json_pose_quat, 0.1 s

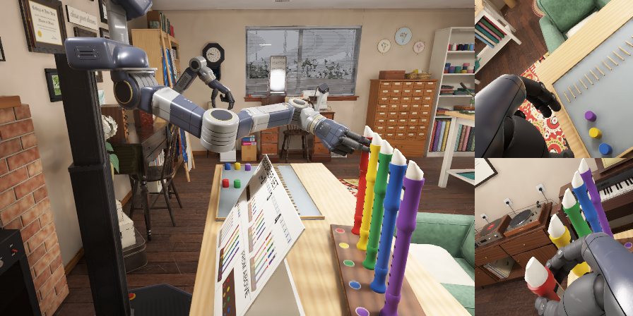R 684 -479 298, 82 -39 -42, -44 -90 -1, 20, tips 18 27 124, 26 61 126, 8 63 125, -10 43 56, -22 42 51. L 443 249 329, 0 0 -100, -94 34 0, 50, tips 15 -15 124, 23 -79 126, 7 -79 125, -10 -41 66, -21 -39 59. Base. Camera 128 -1125 496, 26 92 -29, 96 -27 -1
{"right": {"position": [0.684, -0.479, 0.298], "rotation": [0.115, 0.821, -0.194, 0.525], "gripper": 0.020, "thumb": [0.018, 0.027, 0.124], "index": [0.026, 0.061, 0.126], "middle": [0.008, 0.063, 0.125], "ring": [-0.010, 0.043, 0.056], "little": [-0.022, 0.042, 0.051]}, "left": {"position": [0.443, 0.249, 0.329], "rotation": [0.002, 0.575, -0.818, -0.001], "gripper": 0.050, "thumb": [0.015, -0.015, 0.124], "index": [0.023, -0.079, 0.126], "middle": [0.007, -0.079, 0.125], "ring": [-0.010, -0.041, 0.066], "little": [-0.021, -0.039, 0.059]}, "base": [0.000, 0.000, 0.000]}

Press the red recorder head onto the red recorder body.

{"right": {"position": [0.686, -0.479, 0.285], "rotation": [0.113, 0.825, -0.195, 0.518], "gripper": 0.005, "thumb": [0.017, 0.056, 0.113], "index": [0.021, 0.044, 0.119], "middle": [0.006, 0.049, 0.119], "ring": [-0.011, 0.042, 0.056], "little": [-0.021, 0.041, 0.051]}, "left": {"position": [0.444, 0.248, 0.329], "gripper": 0.049, "index": [0.023, -0.080, 0.126], "ring": [-0.010, -0.040, 0.065]}}
